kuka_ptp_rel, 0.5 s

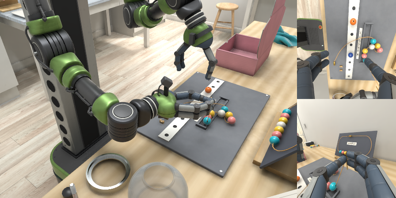R joints 10 9 73 90 -89 -8, 640 -105 134, 79 62 0, 62 -79 0, 0, tips 0 -7 146, 12 8 147, -12 7 147. L joints -27 11 110 -15 -84 -159, 529 24 140, 0 0 -100, 100 -5 0, 84, tips 0 52 146, 12 -49 147, -12 -49 147. Torso joints 648. Base. Camera 824 -615 523, -49 65 -59, 80 60 0

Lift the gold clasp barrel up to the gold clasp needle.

L: PTP_REL {A1 -3.17, A2 -1.71, A3 0.23, A4 0.49, A5 1.74, A6 -0.37}
L: GRIP(39.7)
L: SET_thumb({thumb_x 0.0, thumb_y -18.2, thumb_z -16.3})
L: SET_index({index_x 0.0, index_y 18.7, index_z -14.7})
L: SET_middle({middle_x 0.0, middle_y 19.2, middle_z -14.3})
